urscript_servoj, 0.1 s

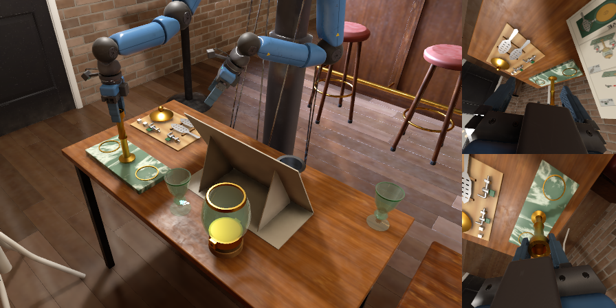R joints -6 39 52 0 -91 -122, 651 -153 949, 0 0 -100, 79 62 0, 40. L joints -27 -18 125 13 -75 156, 371 10 979, 36 -43 -83, 78 62 1, 94. Torso joints 801. Base. Camera 1165 813 1551, -60 -53 -59, -67 74 2
servoj([-0.1069, 0.6768, 0.9049, 0.0040, -1.5815, -2.1315]) # right
rq_move(147) # right
servoj([-0.4779, -0.3134, 2.1749, 0.2311, -1.3105, 2.7191]) # left
rq_move(0) # left
set_torso([0.801])
set_base([0.000, 0.000, 0.0000])

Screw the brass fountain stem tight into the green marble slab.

servoj([-0.1063, 0.6716, 0.9139, 0.0035, -1.5836, -1.6610]) # right
rq_move(175) # right
servoj([-0.4799, -0.3135, 2.1754, 0.2296, -1.3105, 2.7210]) # left
